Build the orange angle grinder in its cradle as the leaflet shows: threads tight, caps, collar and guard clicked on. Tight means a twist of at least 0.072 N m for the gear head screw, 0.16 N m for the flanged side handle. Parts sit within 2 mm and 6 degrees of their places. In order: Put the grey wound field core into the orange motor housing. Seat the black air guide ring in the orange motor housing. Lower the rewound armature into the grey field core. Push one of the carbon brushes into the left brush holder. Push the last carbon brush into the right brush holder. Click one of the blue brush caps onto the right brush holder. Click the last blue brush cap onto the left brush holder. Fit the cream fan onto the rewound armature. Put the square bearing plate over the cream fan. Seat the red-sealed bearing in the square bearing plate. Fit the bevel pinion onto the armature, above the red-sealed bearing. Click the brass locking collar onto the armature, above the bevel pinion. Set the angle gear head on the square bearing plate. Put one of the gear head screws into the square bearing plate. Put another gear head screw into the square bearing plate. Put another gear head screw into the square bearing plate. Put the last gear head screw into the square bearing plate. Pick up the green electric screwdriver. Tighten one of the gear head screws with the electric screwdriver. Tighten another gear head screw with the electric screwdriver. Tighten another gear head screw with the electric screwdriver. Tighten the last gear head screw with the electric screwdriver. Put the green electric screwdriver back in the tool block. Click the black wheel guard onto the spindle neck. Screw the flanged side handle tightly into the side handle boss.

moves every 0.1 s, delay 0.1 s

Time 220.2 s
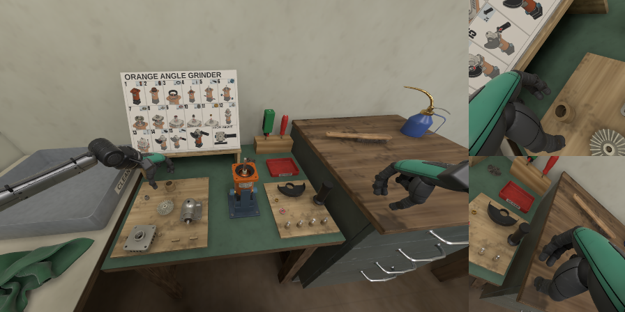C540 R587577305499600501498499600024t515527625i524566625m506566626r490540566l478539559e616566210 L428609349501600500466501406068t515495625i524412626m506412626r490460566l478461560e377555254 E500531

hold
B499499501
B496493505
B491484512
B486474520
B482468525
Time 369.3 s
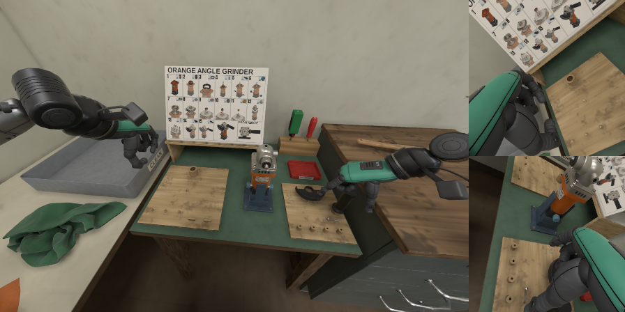C540 R570591313500600494413503549071t515488623i515604624m506544574r490540566l479539560e624536230 L439567328501600501492501400015t517474606i517431607m506456574r490460566l479461559e374546252 E500531

hold
R499495498500496500500i500501500
R499490496500490500500t500505501i500496501
R499485495500485500500t500511501i500487502
R500482494500481500500t500514501i500483498
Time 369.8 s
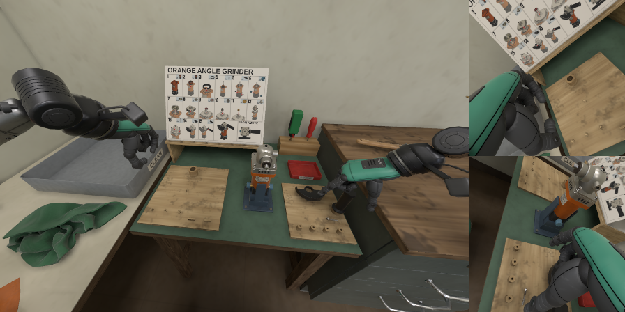C540 R569587312501600494407503537063t515494624i516599625m506544574r490540566l479539560e624535231 L439567328501600501492501400015t517474606i517431607m506456574r490460566l479461559e374546252 E500531

R499479493500479500500t500512497i500487494
R499479492500479500500t500511491i500489486
R499479492500479500500t500512483i500489485
R500478492500479500500t501509486i501490490
R499478491499479500500t500510491i501490496
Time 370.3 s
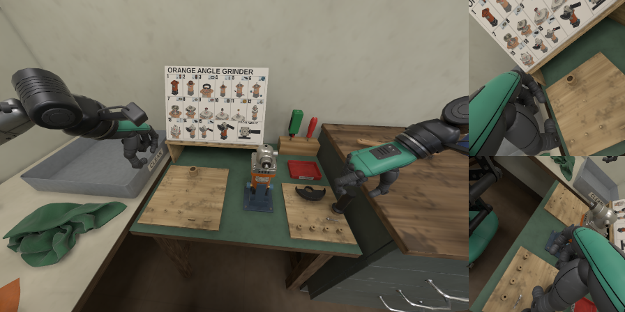C540 R569577308503600496400503503033t516513612i516578609m506544574r490540566l479539560e623534235 L439567328501600501492501400015t517474606i517431607m506456574r490460566l479461559e374546252 E500531

R499478490499480500500t501511497i501490500
R500479489499480500500t501510499i502488500
R501481487499479499500t501509500i501495500
R502489486499479499500i501495500
R503499486499479500500t500505500
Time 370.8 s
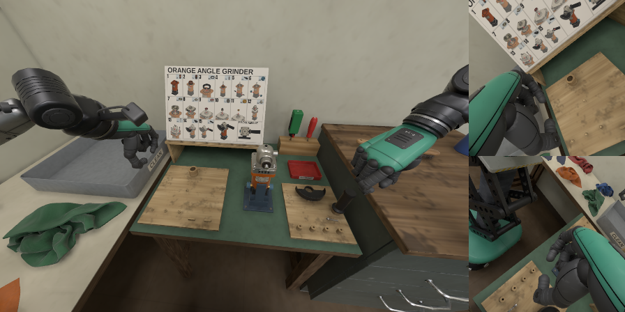C540 R569566302505600497407504465011t517528607i518564608m507544574r490540566l479539560e622533241 L439567328501600501492501400015t517474606i517431607m506456574r490460566l479461559e374546252 E500531

R503512490499479500500t500497499i500498499
R503523495499480499500i500499499
R503529499499480499500t500502500e496500514
R504531502499479499500t500504500
R504532504499479499500
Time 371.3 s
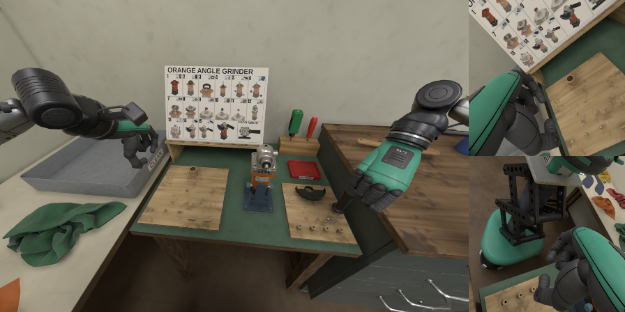C540 R572578299508600498430504429008t517530607i518561607m507544574r490540566l479539560e620533247 L439567328501600501492501400015t517474606i517431607m506456574r490460566l479461559e374546251 E500531

R503534505499479499500t500500499i500499500
R503536507499480500500i500498500m500500498r500500499l500500499
R503538510499480500500t500502500i500500501m500499500r500500501l500499500
R504540512499480499500t500501500i500499500m500500499r500500499l500500499
R504541514499481499500t500500501i500501500m500500501r500500501l500500501
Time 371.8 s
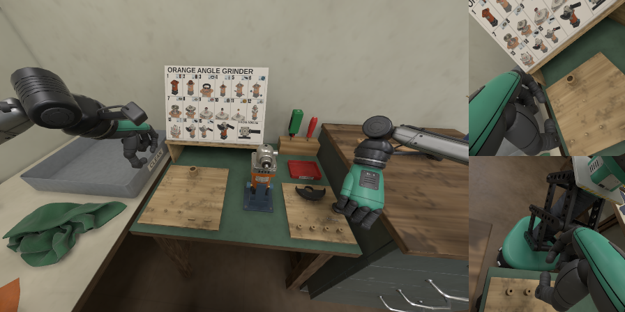C540 R574598304509600498462502408005t517532606i518561608m507543574r490540566l478539559e615538258 L439567328501600501492501400015t517474606i517431607m506456574r490460566l479461559e374546252 E500531

R504540518500484499500t500500501
R504538521500487499500t500501500e483510524
R503533524500490499500e481508524
R503527526501493500500
R502521519
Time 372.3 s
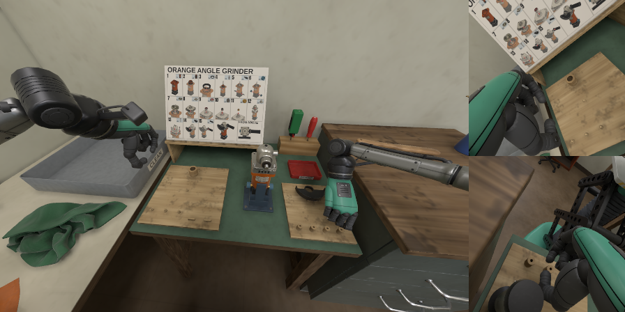C540 R575616314510599499482501402005t517533606i518561608m507544574r490540566l478539560e608543269 L439567328501600501492501400015t517474606i517431607m506456574r490460566l479461559e374546252 E500531

R501517510501499500500
R501510504
hold
R500500500
hold
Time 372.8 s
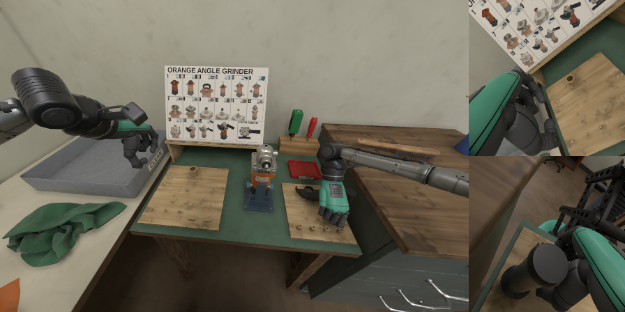C540 R576622318510599500484501401005t517533606i518561608m507544574r490540566l478539560e603546274 L439567328501600501492501400015t517474606i517431607m506456574r490460566l479461559e374546252 E500531

hold
R500501500
R500503500
R500505500
R501505500
R501505500
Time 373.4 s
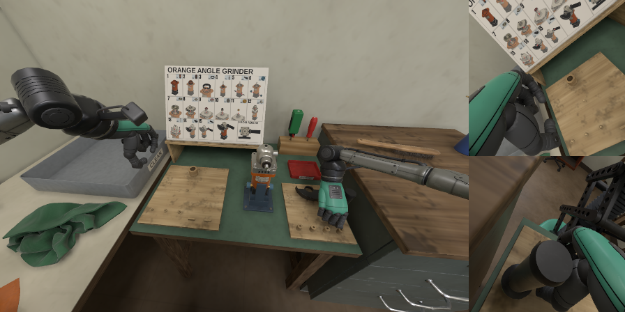C540 R576624319510599500484501401005t517533606i518561608m507544574r490540566l478539560e603547274 L439567328501600501492501400015t517474606i517431607m506456574r490460566l479461559e374546252 E500531

R500505500
R499505500
R500505500
R500505500
R500505500500501499500
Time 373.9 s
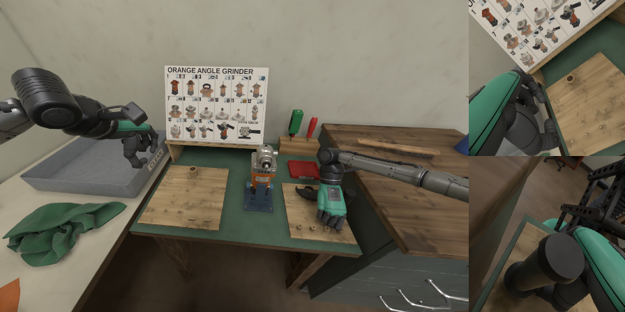C540 R576627319510599500484501401005t517533606i518561608m507544574r490540566l478539560e602548274 L439567328501600501492501400015t517474606i517431607m506456574r490460566l479461559e374546251 E500531

R500504500
R500503500500500500500
R500499500
Rm499500501
hold
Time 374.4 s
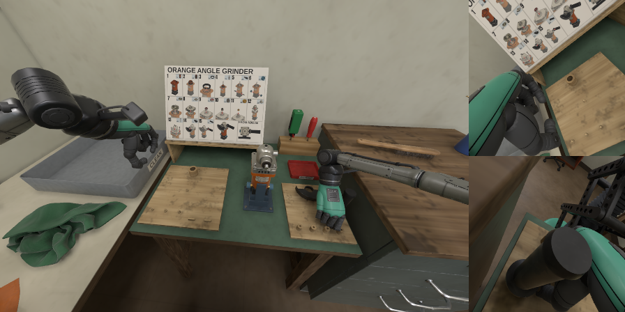C540 R576628319511599499484501401005t517533606i518561608m507543574r490540566l478539560e601549275 L439567328501600500492501400015t517474606i517431607m506456574r490460566l479461559e374546251 E500531

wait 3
Rt500502500i500497500
R500500499t500505500i500495500
Ri500495500
Ri500495500
Ri500495500
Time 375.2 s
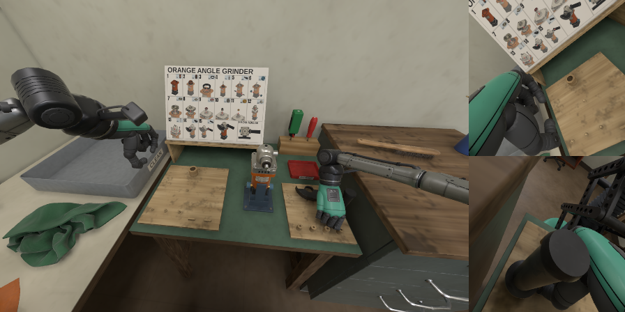C540 R576628319511599500484501401000t517537606i518558608m506543574r490540566l478539560e601549274 L439567328501600501492501400015t517474606i517431607m506456574r490460566l479461559e374546252 E500531

Rt500501500i501495499
Rt500502500
Rt500503500
Rt500499500i500499500
Rt500501498i500497498m501501499r500500498l501500498
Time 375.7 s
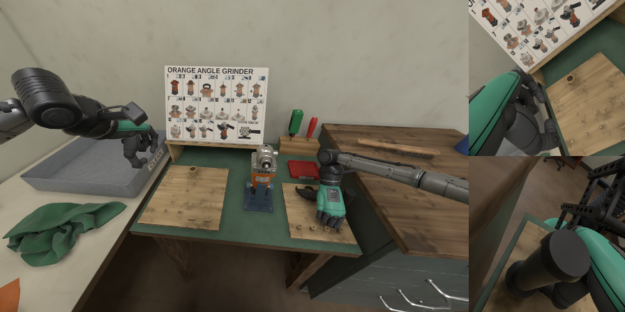C540 R576628319511599500484501401000t517539606i519553608m506543574r490540566l478539560e601549274 L439567328501600501492501400015t517474606i517431607m506456574r490460566l479461559e374546251 E500531

Rt501502498i501496497m501500497r500500497l501500497
Rt501504499i501496498m500500497
Rm500500497r500500497l500500497
Rt500503499m500500497r500500497
Rt500502499i500497498m500500497r500500497l500500498
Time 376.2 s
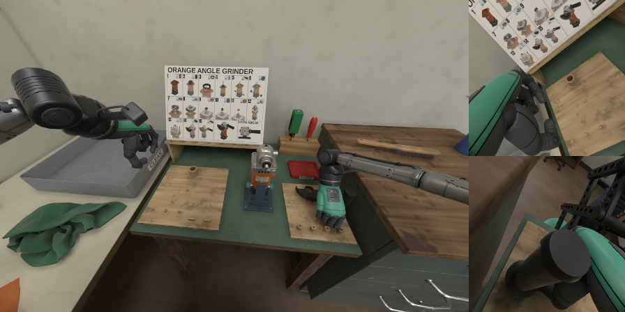C540 R576628319511599500484501401000t518539606i520552608m506543570r490540562l479539556e601549274 L439567328501600501492501400015t517474606i517431607m506456574r490460566l479461559e374546251 E500531

Rt500501499m500500497r500501498l500501498
Rm500501498
Rm500501500l500501500
Rr499501500
R500499500
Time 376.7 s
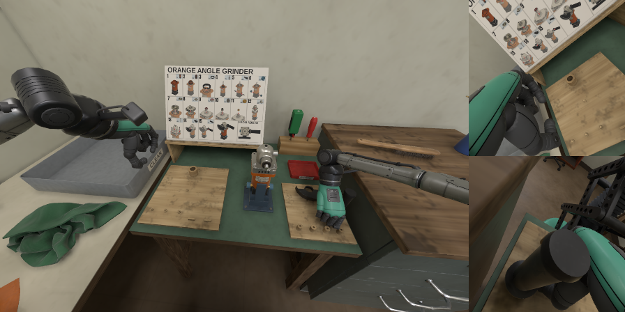C540 R576628319511599500484501401000t518538606i519552608m506544567r491541560l479540554e601549274 L439567328501600501492501400015t517474606i517431607m506456574r490460566l479461559e374546251 E500531

R500495500
R500491500
R500489500
R499489500
R497489500
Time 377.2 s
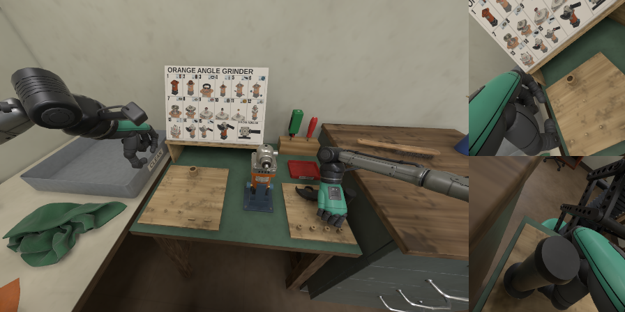C540 R576625319511599500484502401000t518538606i519552608m506544568r490541560l478541555e602548274 L439567328501600501492501400015t517474606i517431607m506456574r490460566l479461559e374546251 E500531

R494489500
R490488501
R486487501500501500500
R485489501500503500500
R487492502500505500500
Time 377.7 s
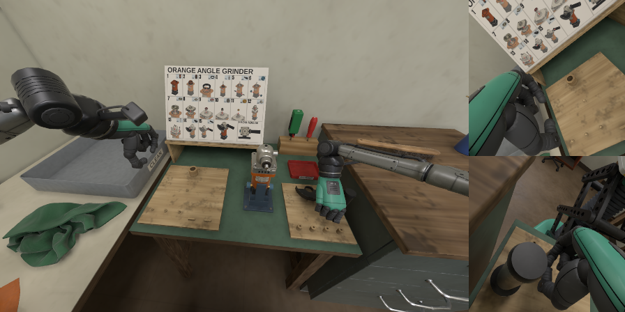C540 R572618319511599500483502401000t518538606i519552608m506544568r490541560l478541555e602546274 L439567328501600501492501400015t517474606i517431607m506456574r490460566l479461559e374546251 E500531

R488495502500507500500
R490497502500507500500
R491498502500507500500
R490497502500507501500
R490497501500507501500
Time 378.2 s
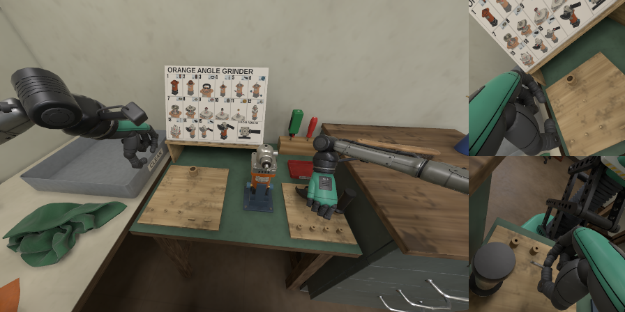C540 R566616320511599499472502404000t518538606i519552608m506544568r490541560l478541555e601546276 L439567328501600501492501400015t517474606i517431607m506456574r490460566l479461559e374546251 E500531

R491498501500507500500
R492498501500506500500
R493498501500504500500
R496499501500502500500
R499499500500501500500
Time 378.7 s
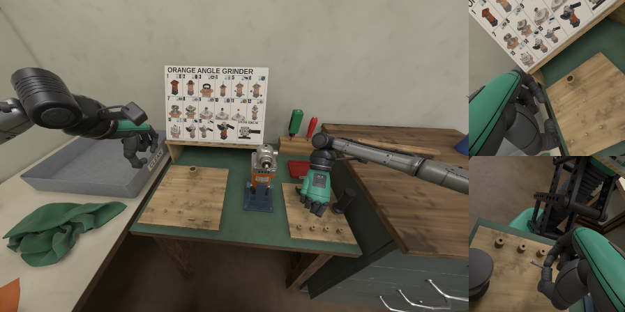C540 R561615321510599497461501408000t518538606i519552608m506544568r490541560l478541555e600547276 L439567328501600501492501400015t517474606i517431607m506456574r490460566l479461559e374546251 E500531

hold
R500500500
R500500500500501500500e500496501
R499500499500506500500
R497499499500511500500
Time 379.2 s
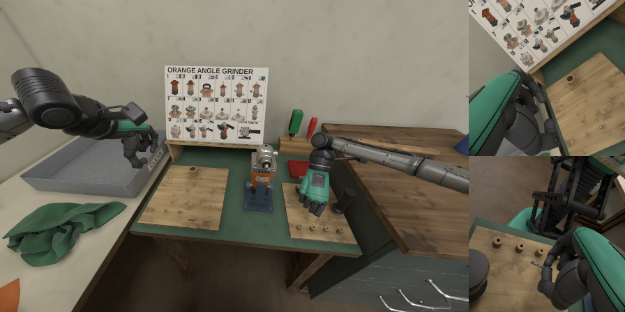C540 R561615321510599497459501409000t518538606i519552608m506544568r490541560l478541555e600546276 L439567328501600501492501400015t517474606i517431607m506456574r490460566l479461559e374546251 E500531

R496499498499516500500
R495499498499521500500
R495498498499524500500
R495499497499525499500
R495499497499525500500
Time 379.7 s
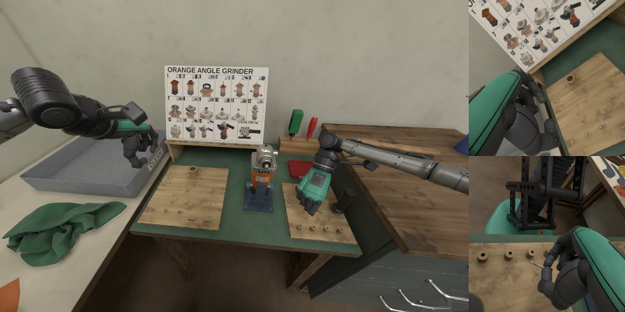C540 R558614320509599492429500429000t518538606i519552608m506544568r490541560l478541555e605546271 L439567328501600501492501400015t517474606i517431607m506456574r490460566l479461559e374546251 E500531

R494499497500526500500e514496484
R494499497500526500500
R495498497499525500500
R495498497499525500500t500502499
R494499497499526500500i501496498m500500499
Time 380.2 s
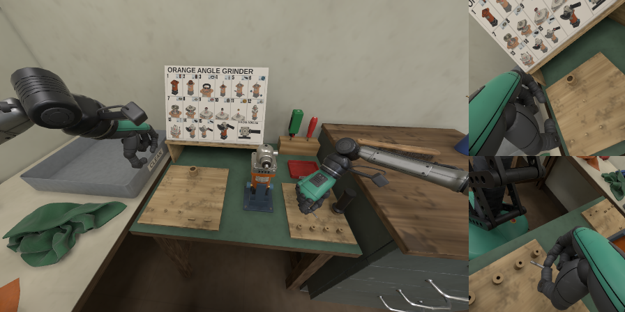C540 R555614318505599488406500465000t518538606i519552608m506544568r490541560l478541555e611545264 L439567328501600501492501400015t517474606i517431607m506456574r490460566l479461559e374546252 E500531

R493500497500526500500t500503499r500500499l500500499
R492500496500525500500i501496497m500500498r500501498
R491500496500525501500l500500498
R491500496500526501500
R491500495500526500500i500497498l501500500
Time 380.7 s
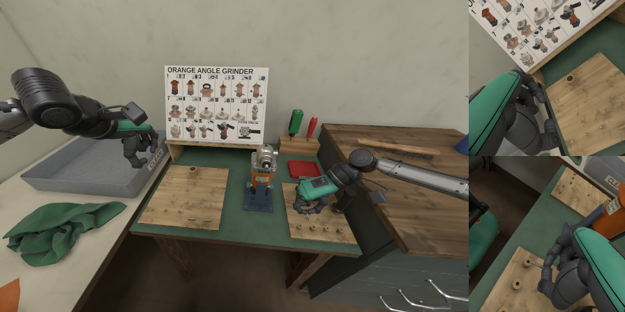C540 R550614316497599486401500517000t518538606i519552608m507544566r490542558l478541553e618544252 L439567328501600500492501400015t517474606i517431607m506456574r490460566l479461559e374546251 E500531

R490501495500525500500t499502499m500500501r500500501
R490501495500525500500l501500501
R490500495500526500500m500500502r500499502l500500501
R490500496501526500500e504494489
R489501496500526500500
